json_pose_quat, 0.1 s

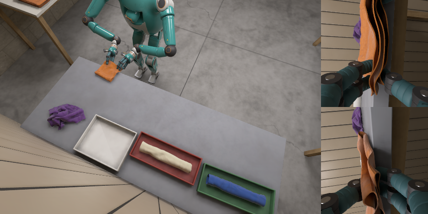R 539 -50 5, 97 21 -12, -13 2 -99, 0, tips 0 -10 147, 12 7 148, -12 7 148. L 541 60 4, 97 -21 -15, -15 0 -99, 0, tips 0 11 146, 12 -5 148, -12 -5 148. Base. Camera 1179 698 1116, -39 -16 -91, -42 91 2
{"right": {"position": [0.539, -0.050, 0.005], "rotation": [0.523, -0.573, 0.484, -0.405], "gripper": 0.000, "thumb": [0.000, -0.010, 0.147], "index": [0.012, 0.007, 0.148], "middle": [-0.012, 0.007, 0.148]}, "left": {"position": [0.541, 0.060, 0.004], "rotation": [0.402, -0.484, 0.582, -0.514], "gripper": 0.000, "thumb": [0.000, 0.011, 0.146], "index": [0.012, -0.005, 0.148], "middle": [-0.012, -0.005, 0.148]}, "base": [0.000, 0.000, 0.000]}

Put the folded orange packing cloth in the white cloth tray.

{"right": {"position": [0.539, -0.051, 0.007], "rotation": [0.521, -0.575, 0.487, -0.402], "thumb": [0.000, 0.005, 0.140], "index": [0.012, -0.004, 0.143], "middle": [-0.012, -0.003, 0.143]}, "left": {"position": [0.541, 0.060, 0.006], "rotation": [0.402, -0.485, 0.584, -0.513], "thumb": [0.000, -0.003, 0.140], "index": [0.012, 0.006, 0.143], "middle": [-0.012, 0.006, 0.142]}}
